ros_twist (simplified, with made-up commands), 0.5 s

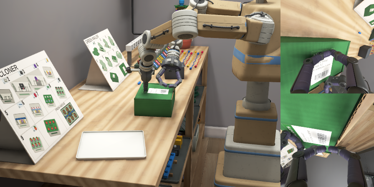R 396 133 897, 4 61 -79, -98 -14 -16, 4, tips 0 -11 130, 0 10 131. L 498 139 890, 16 -55 -82, 23 -79 57, 0, tips 0 15 145, 0 3 140. Base. Camera 88 1856 1409, 23 -93 -29, -97 -24 0

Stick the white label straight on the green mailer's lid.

right_twist: {linear: {x: 0.031, y: -0.117, z: -0.008}, angular: {x: 0.03, y: 0.23, z: -0.07}}
right_gripper: {position: 0.013}
right_thumb: {thumb_x: 0.000, thumb_y: -0.008, thumb_z: -0.001}
right_index: {index_x: 0.000, index_y: 0.010, index_z: -0.001}
left_twist: {linear: {x: 0.000, y: -0.001, z: 0.000}, angular: {x: 0.00, y: 0.00, z: 0.00}}
left_gripper: {position: 0.003}
left_thumb: {thumb_x: 0.000, thumb_y: 0.000, thumb_z: 0.000}
left_index: {index_x: 0.000, index_y: 0.000, index_z: 0.000}
cmd_vel: {linear: {x: 0.000, y: 0.000}, angular: {z: 0.000}}
